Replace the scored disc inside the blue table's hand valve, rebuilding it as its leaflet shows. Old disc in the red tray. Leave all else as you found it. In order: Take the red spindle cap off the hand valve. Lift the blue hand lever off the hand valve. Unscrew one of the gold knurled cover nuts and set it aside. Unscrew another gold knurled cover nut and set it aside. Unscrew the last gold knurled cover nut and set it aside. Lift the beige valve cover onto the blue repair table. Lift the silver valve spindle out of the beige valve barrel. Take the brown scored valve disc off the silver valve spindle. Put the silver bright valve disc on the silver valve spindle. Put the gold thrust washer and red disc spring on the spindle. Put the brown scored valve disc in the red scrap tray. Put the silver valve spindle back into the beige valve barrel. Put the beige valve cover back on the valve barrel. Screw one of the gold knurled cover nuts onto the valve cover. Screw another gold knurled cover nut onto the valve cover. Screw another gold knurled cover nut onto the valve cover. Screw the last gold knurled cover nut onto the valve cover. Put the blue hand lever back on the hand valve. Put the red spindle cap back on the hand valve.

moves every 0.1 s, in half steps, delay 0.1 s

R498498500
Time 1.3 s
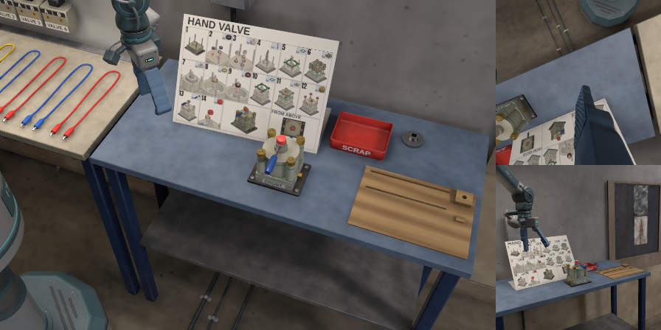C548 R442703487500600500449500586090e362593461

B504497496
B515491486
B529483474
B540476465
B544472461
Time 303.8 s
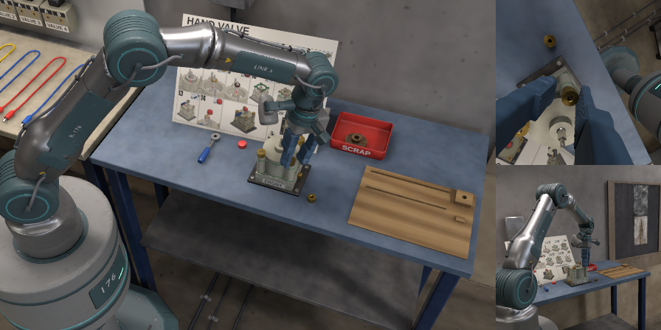C548 R523739465480598492409479464029e449642447

hold
hold
R498498498502500500471
hold
hold
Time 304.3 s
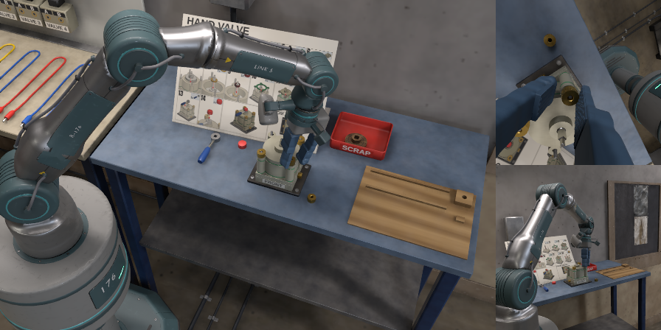C548 R523740465480598493409479464025e449642447

hold
hold
hold
R496496500500522500500
R494496506498568500500
R496496510498604500500
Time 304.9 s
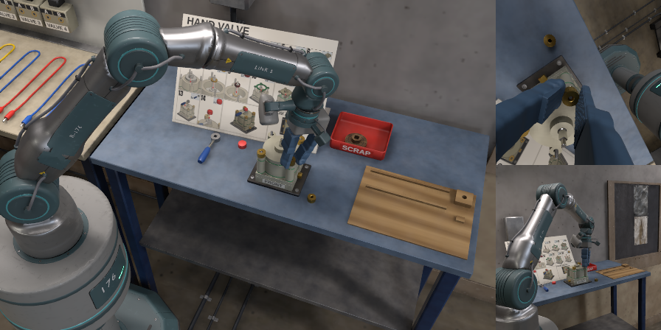C548 R523740465480598494407479469018e450642446

R499498512500618500500
R501498512500620500500
R504498510500620500500
R506498510500620500500
R508498508500620500500
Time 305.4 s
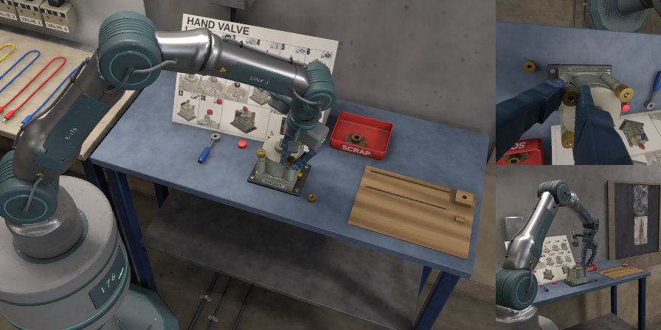C548 R524740468484598514425479563018e448639442

R510498506500618500500
R510498502500618500500
R510500500498620500500
R510500496498620500500
R510500494500618500500
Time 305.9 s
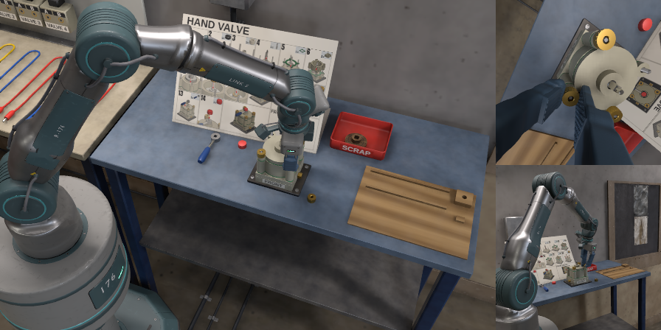C548 R527740469505598520522479595018e440633440

R508500492500614500500
R506500490500610500500
R503500488500608500500
R503500488500608500500
R499500486500610500500
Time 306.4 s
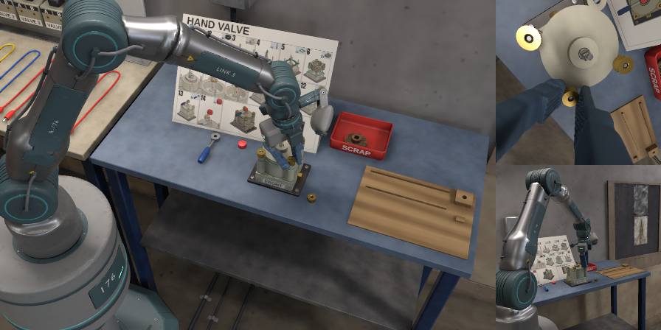C548 R529740467520598506593479531018e435630442

R499500486500608500500
R498500490500574500500
hold
R500500496498506498500
hold
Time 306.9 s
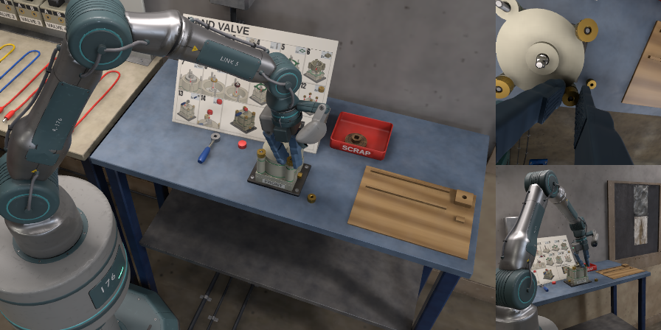C548 R529740465519598492590480461018e436631445

hold
R500500498500498500510
hold
hold
hold
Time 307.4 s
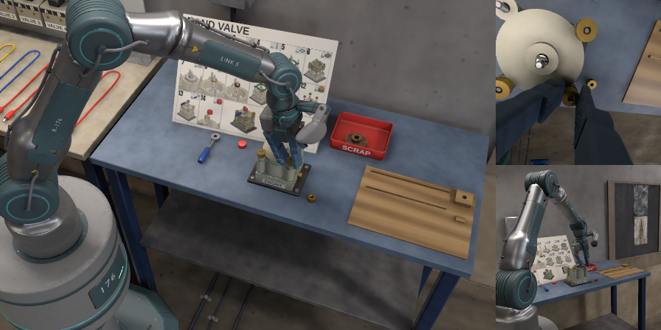C548 R529740465519598492590480461024e436632445

hold
R498496498498488500500
R502488500498470500500
R502488504500438500500
R500490508502410500500
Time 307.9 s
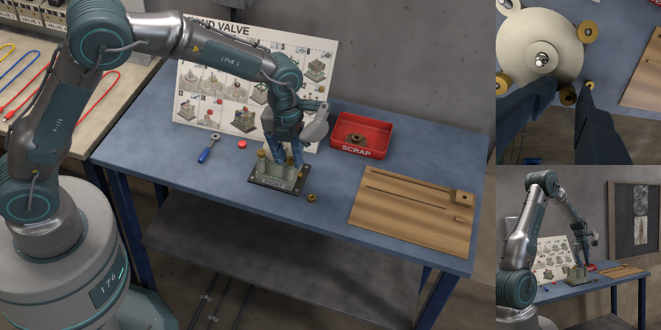C548 R530739465519598493593480470029e436631445

R497494512502394500500
R495496514502390498500
R493496512502388498500
R488496511502384500500
R486496509500382500500
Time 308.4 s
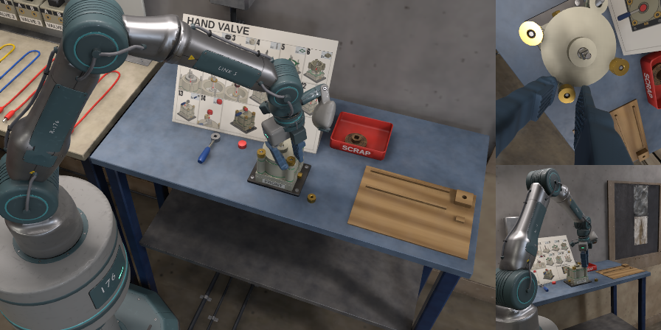C548 R529738468517598511581479555029e435631441

R484496509502380500500
R482496505502378500500
R482498499502378500500
R482496497502378500500
R482496493500378500500
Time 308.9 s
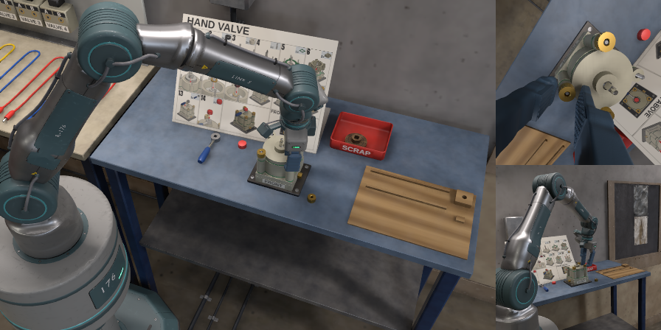C548 R526738470498598520489480597029e442635440

R484498491500378500500
R485498487500378502500
R487498485500378502500
R491496482500380500500
R495500484500388500500
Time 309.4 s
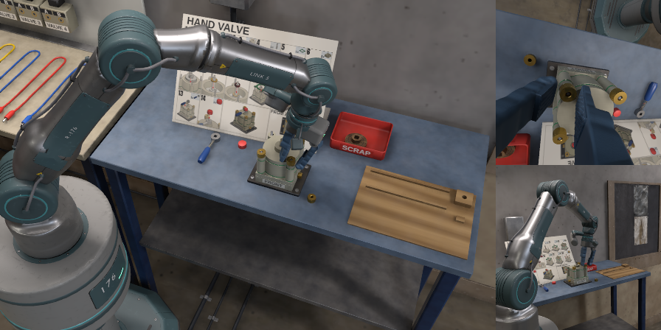C548 R523738468481598507408479533029e448640443

R501506488500408500500
R504510492500434500500
R502506496498466500500
hold
hold
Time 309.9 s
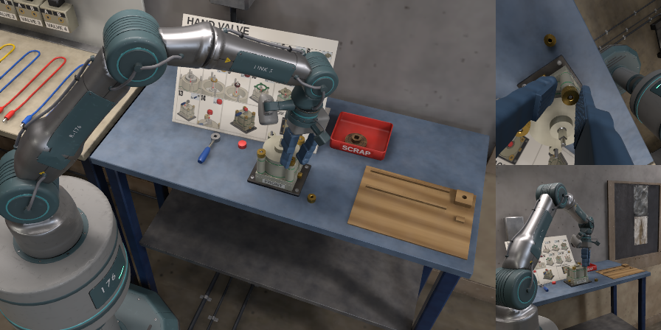C548 R523740465481598492409479464029e449642447

R498498498500502500471
hold
hold
hold
hold
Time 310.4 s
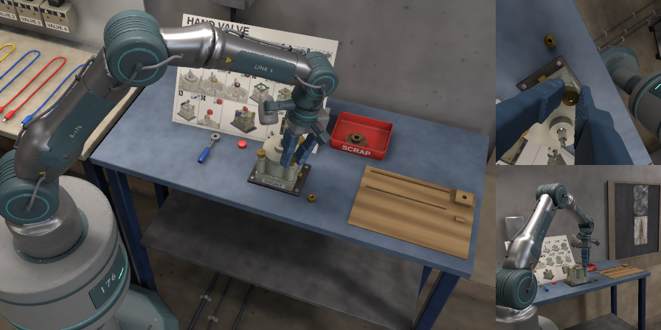C548 R523740465480598492409479464019e450642447

R496498498
R496498498502504500500
R496498502502538500500
R494498508500584500500
R496498510498612500500
R499498512500620500500
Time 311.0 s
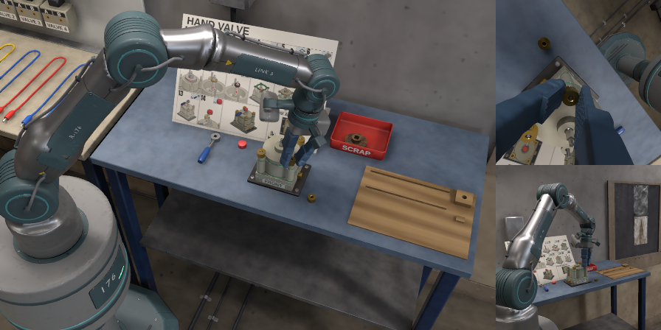C548 R523740466479598498403479492018e450642445

R502500510500620500500
R504500510500620500500
R506500508500620500500
R508500506500620500500
R510500504500620500500
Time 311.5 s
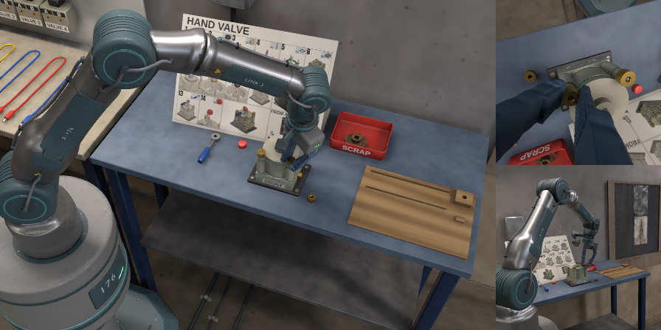C548 R524740469489598518448479583018e446637441

R510500502500620500500
R510502500500618500500
R510502496500618500500
R510502494500616502500
R508502492500612502500
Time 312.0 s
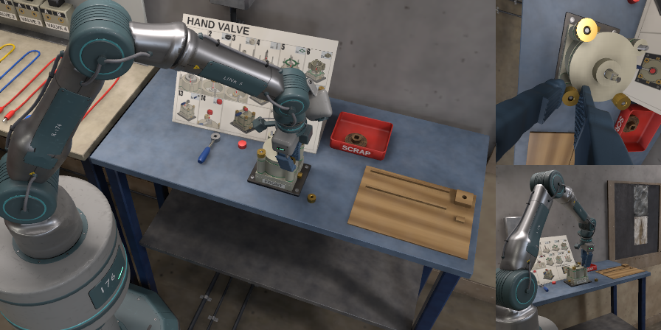C548 R528740469511598518549479585018e438632440

R506502490498610500500
R503502488498610500500
R501502488500608500500
R499502488500608498500
R499502488500596498500
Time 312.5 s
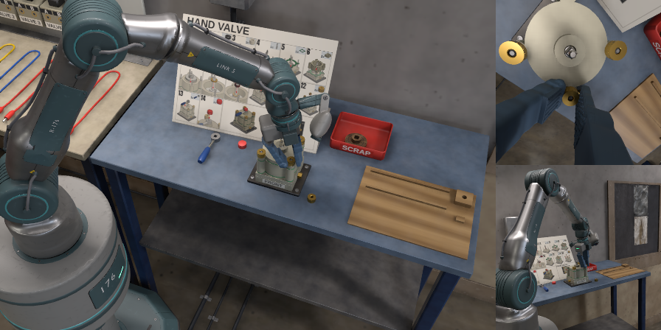C548 R529740466520598501598480504018e435631443

R500502492500556500500
R500502496
R500502498498502498500
hold
hold
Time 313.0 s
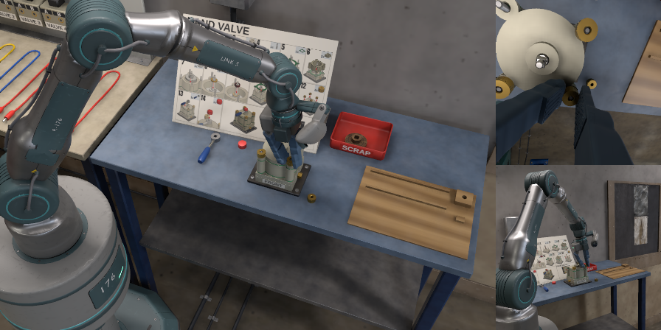C548 R529740465519598492590480461018e436632445

R500502498500500500510
hold
hold
R496502498498498498500
R496500500498494498500
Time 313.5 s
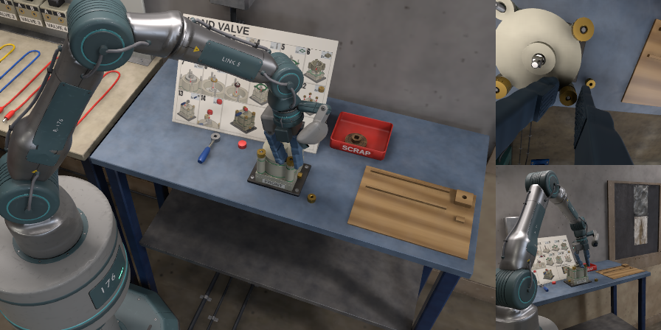C548 R529740465518598492590480460026e436632445

R500494500498480500500
R502488502500458500500
R502488506500426500500
R498492510500402500500
R497496514502390500500
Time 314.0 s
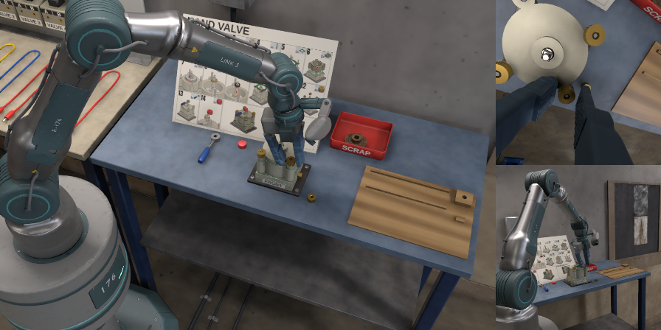C548 R530738466520598497597480489028e435631444

R495496514502388498500
R491496512502386498500
R486496511502384500500
R484496507502382500500
R484496507502380500500
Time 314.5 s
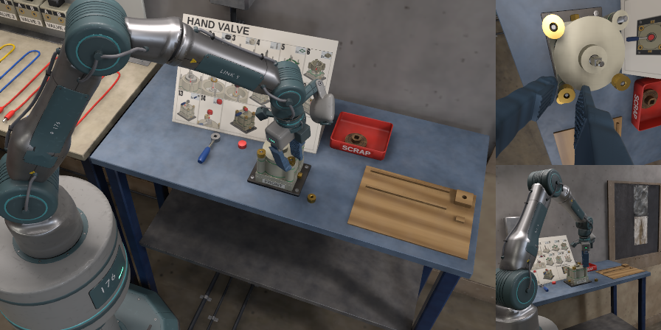C548 R529738469513598516561480577028e437631441

R482496503502378500500
R482496499500378500500
R482496495500378500500
R482496493500378500500
R483498489502378502500
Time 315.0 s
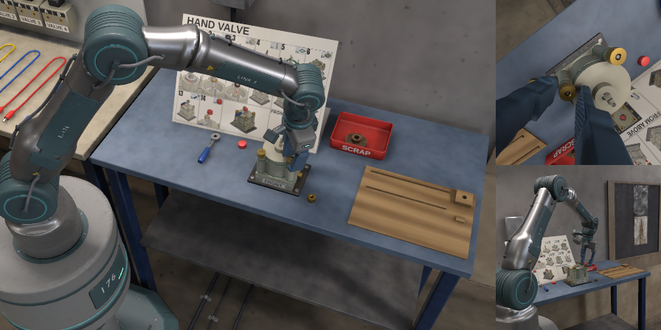C548 R525738470492598518459480589028e444636441

R487498485500378502500
R491498482500378500500
R493496484500380500500
R497502486500396500500
R501510488500416500500
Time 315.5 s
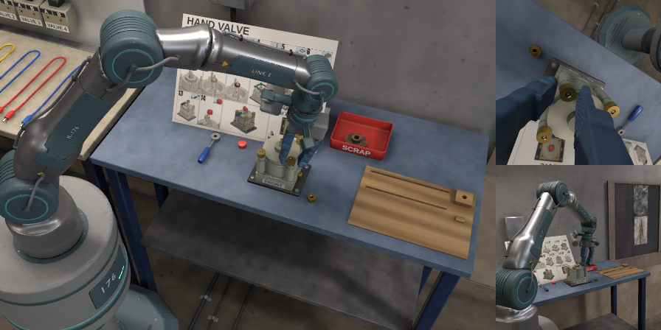C548 R522738466480598501402480503028e448640445

R502510492498448500500
R500504496498478500500
hold
hold
R498498498500502500471
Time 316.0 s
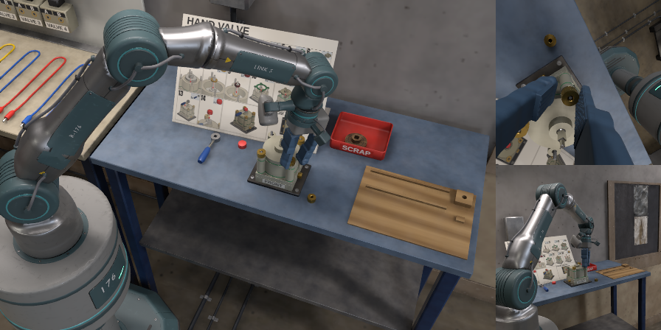C548 R523740465481598492409479463028e449642447

hold
hold
hold
hold
R496496500
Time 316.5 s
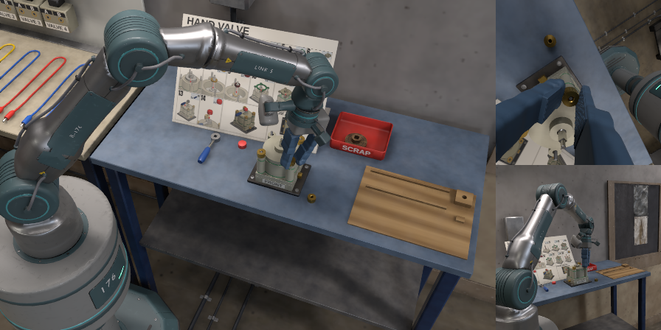C548 R523740465481598492409479464019e450642447

R496496500500514500500
R494496506500558500500
R496496510500598500500
R499498512500616500500
R501498512500620500500
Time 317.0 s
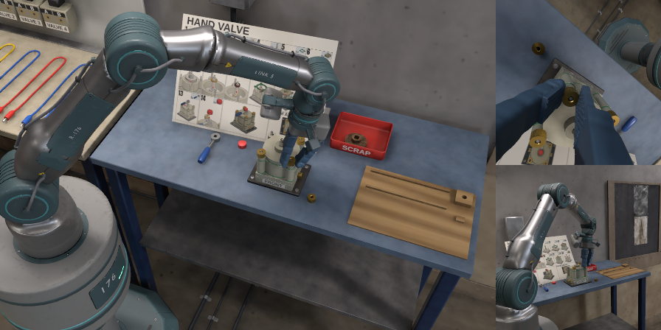C548 R523740466479598502403479511018e450642445

R505498512500620500500
R506498510500620500500
R508498508500620500500
R510498506500618500500
R512498503500618500500
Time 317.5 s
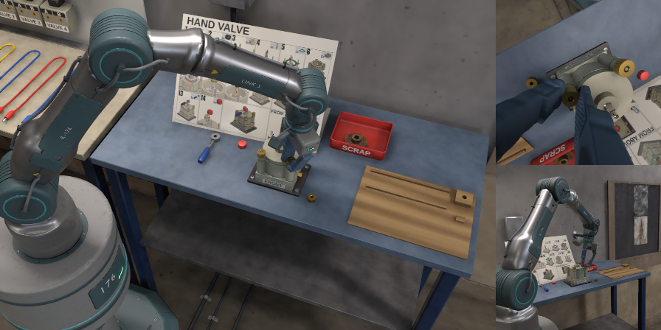C548 R525740469492598519465479591018e445637441

R512500499500620500500
R512500497498620500500
R512500495498618500500
R510500492500614500500
R508500490500610498500
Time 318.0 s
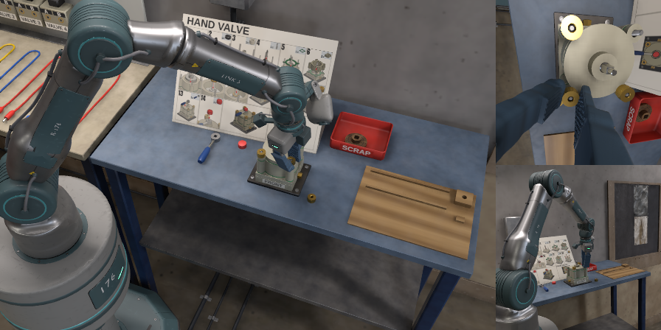C548 R528740469513598515564480574018e438632441

R506500490500608500500
R503500488500608500500
R501500486498610500500
R499500486498610500500
R500500490498582498500
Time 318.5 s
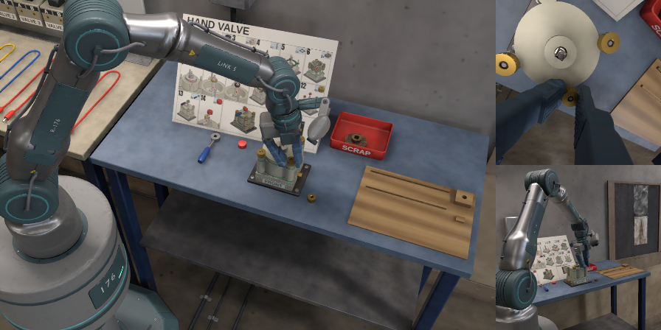C548 R529740466520598497597480486018e435631444

R500500494500538498500
hold
hold
R500500498498500498510
hold
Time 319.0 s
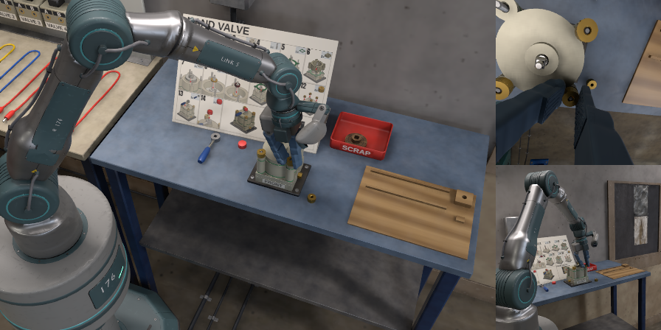C548 R529740465519598492590480461018e436632445

hold
hold
R494502498500496500500
R498496500500482500500
R502490500500460500500
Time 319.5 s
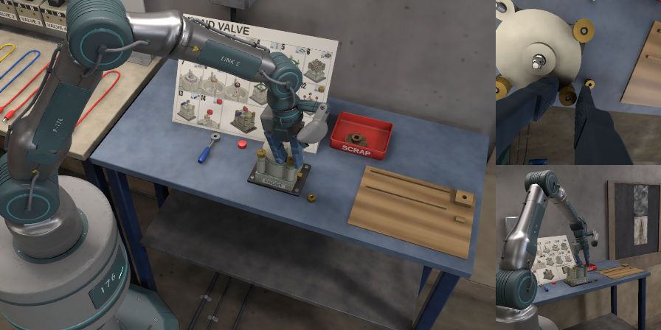C548 R530739465519598492590479462027e436632445

R502490504500428500500
R498492508500404500500
R495494512500392500500
R495496514500388500500
R493496512502386500500
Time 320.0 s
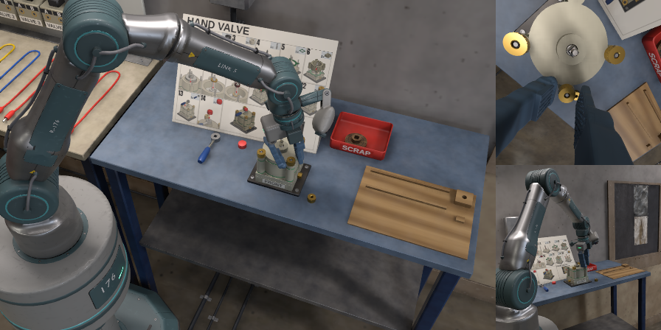C548 R530738468519598507592480534029e435630443

R489498513502384500500
R484496509502382500500
R482496507502380500500
R482496503502378500500
R482496499502378500500
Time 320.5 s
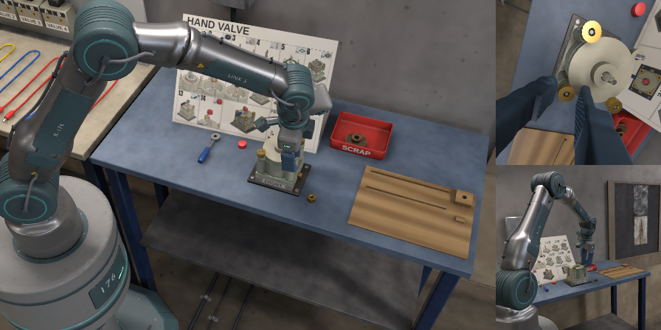C548 R527738470503598520515480597029e439633440

R482496495502378500500
R482496491500378500500
R483498489500378500500
R487498487500378502500
R491498484500380502500
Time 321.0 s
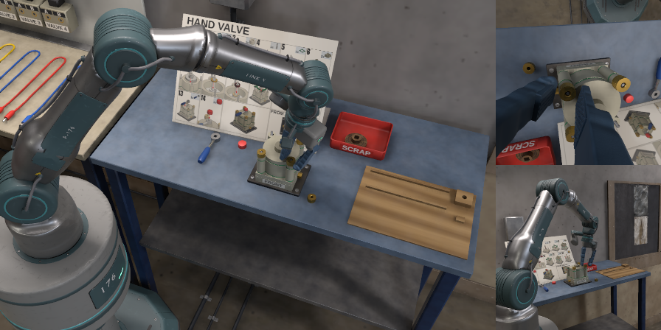C548 R523738469484598512420480556029e446638442

R493496482500380500500
R495502484500392500500
R501508488500414500500
R504510494500446500500
R500504496500476500500
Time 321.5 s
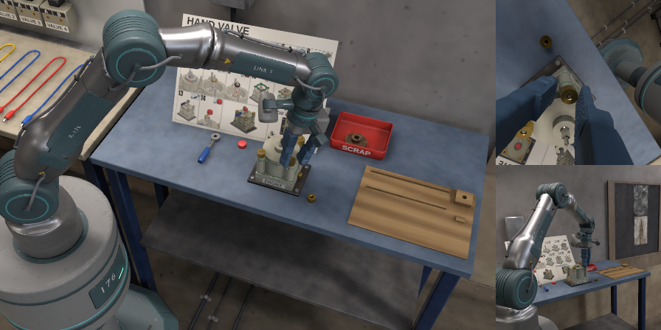C548 R523739465480598494407479469029e449641446

R498500498
hold
R498498498498500500471
hold
hold
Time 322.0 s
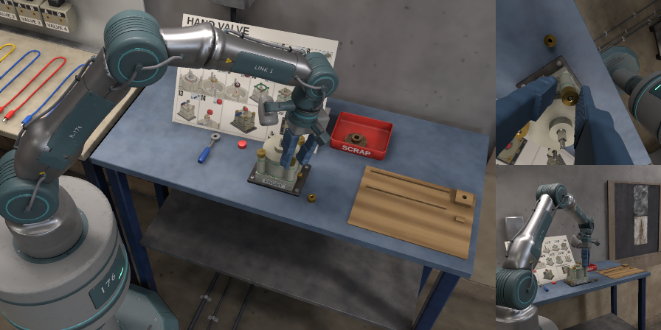C548 R523740465480598492409479463025e450642447

hold
R496498500502502500500
R496498502502530500500
R494498508500574500500
R496498510500604500500
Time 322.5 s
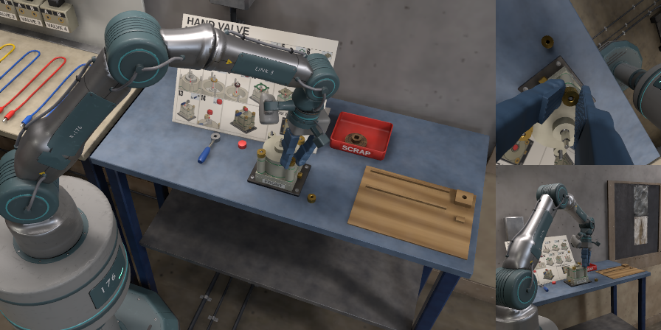C548 R523740465479598495405479478018e450642446

R499498512500612500500
R503498512500612500500
R504498510498614500500
R506498510498614500500
R508500508500614500500
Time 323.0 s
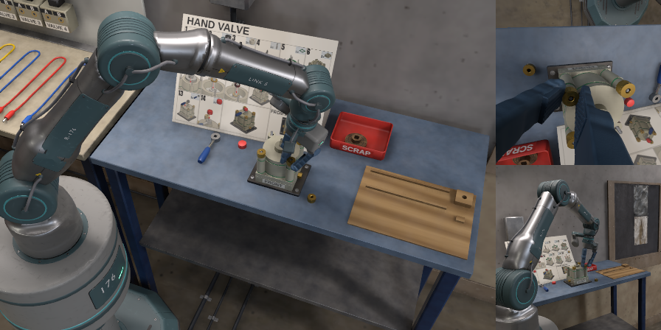C548 R524740468485598515432479570018e448639442

R510500506500614500500
R510500504500612500500
R512500501500612500500
R512500497498614500500
R512500495498614500500
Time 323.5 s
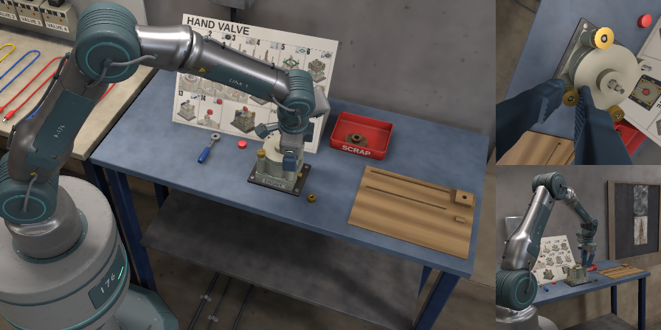C548 R527740469505598520525479594018e441634440

R510500494498614498500
R508502492500612498500
R506502490500610498500
R503502488500610500500
R501502488500612500500
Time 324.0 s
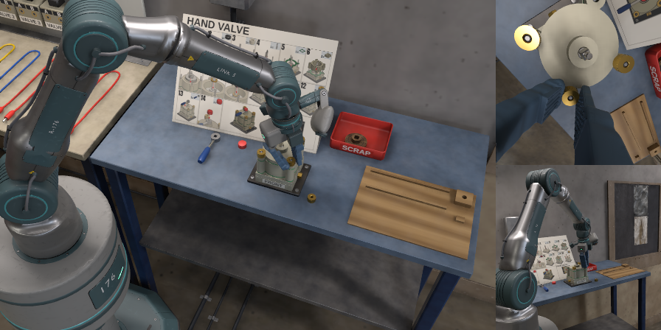C548 R529740467519598506593480529020e435631442

R500502490500592498500
R500502494498548498500
R500502496498514498500
hold
hold
